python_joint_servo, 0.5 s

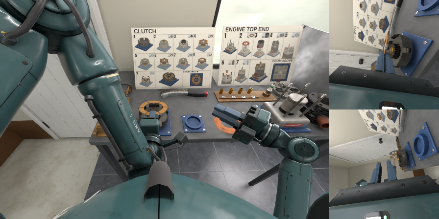R joints -10 5 24 134 87 -71 38, 390 -182 136, 65 76 1, 0 1 -100, 16. L joints 117 -13 -137 133 36 -104 69, 406 30 104, 97 -1 -23, -23 0 -97, 3. Torso joints 326. Base. Camera 110 -3 435, 70 -2 -72, -3 -100 0
right.servo_j([-0.179, 0.079, 0.423, 2.336, 1.516, -1.241, 0.670])
right.gripper.move(0.016)
left.servo_j([2.047, -0.229, -2.383, 2.319, 0.624, -1.810, 1.212])
left.gripper.move(0.003)
torso.move(0.326)
base.move(0.000, 0.000, 0.000)

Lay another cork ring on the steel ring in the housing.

right.servo_j([-0.178, 0.080, 0.423, 2.336, 1.515, -1.241, 0.671])
left.servo_j([1.960, -0.240, -2.415, 2.282, 0.585, -1.861, 1.215])
left.gripper.move(0.000)
